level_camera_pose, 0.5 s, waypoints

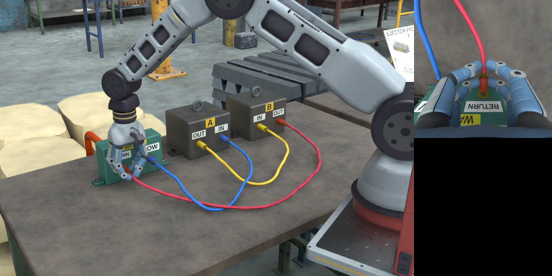R -215 593 1124, 0 100 0, -81 0 -59, 5, tips 18 -8 147, 18 12 147, -18 14 146, -18 -13 145. Camera 1490, 0 40 91, 100 1 0
R446648531500600500419500441005t500500500i500500500m500500500r500500500

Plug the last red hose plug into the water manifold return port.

R443648536500600500419500441000t500529481i500458471m500462476r500537476
